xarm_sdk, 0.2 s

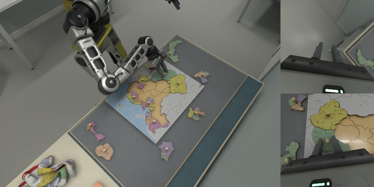R 449 -113 42, 58 -8 -81, -13 -99 1, 30. L 379 360 124, 55 18 -82, 31 -95 0, 30. Base. Camera 564 -756 917, -19 47 -86, 93 36 -1
right.set_servo_cartesian([449.5, -113.4, 41.8, 179.5, -35.8, -7.3])
right.set_gripper_position(231)
left.set_servo_cartesian([379.4, 360.4, 124.1, 179.8, -35.1, 18.2])
left.set_gripper_position(231)
base.move(0.0, 0.0, 0.0)

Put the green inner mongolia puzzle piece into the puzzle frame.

right.set_servo_cartesian([445.9, -98.8, 65.8, 179.5, -35.8, -6.3])
left.set_servo_cartesian([379.3, 360.5, 124.1, 179.8, -35.1, 18.2])
base.move(-0.3, 0.0, 0.0)
